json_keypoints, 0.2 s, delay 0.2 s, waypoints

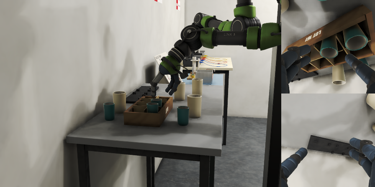R 304 -499 193, 39 15 -91, -27 96 4, 77, tips 0 -48 146, 12 47 147, -12 46 147. L 433 103 115, 26 -29 -92, 75 66 0, 63, tips 0 40 145, 12 -40 147, -12 -40 147. Base. Camera 452 1235 355, 6 -98 -21, -100 -5 -2
{"right": {"points": [257.1, -516.6, 301.5, 317.5, -545.5, 190.7, 291.4, -452.0, 194.7], "thumb": [0.0, -47.6, 145.6], "index": [11.5, 46.9, 147.0], "middle": [-11.5, 46.5, 146.8]}, "left": {"points": [402.1, 137.9, 225.5, 464.6, 129.9, 115.3, 402.1, 75.3, 115.0], "thumb": [0.0, 40.4, 145.4], "index": [11.5, -39.5, 146.6], "middle": [-11.5, -39.9, 146.8]}, "base": [0.0, 0.0, 0.000]}

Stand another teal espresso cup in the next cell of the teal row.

{"right": {"points": [256.4, -515.2, 302.5, 316.5, -544.9, 191.6, 290.5, -450.8, 195.4], "thumb": [0.0, -47.9, 145.5], "index": [11.5, 47.2, 147.0], "middle": [-11.5, 46.5, 146.6]}, "left": {"points": [328.7, 199.3, 210.4, 391.6, 191.3, 100.3, 328.4, 136.2, 100.0], "thumb": [0.0, 40.7, 145.4], "index": [11.5, -40.1, 146.6], "middle": [-11.5, -40.5, 147.1]}, "base": [0.4, 0.4, 0.000]}
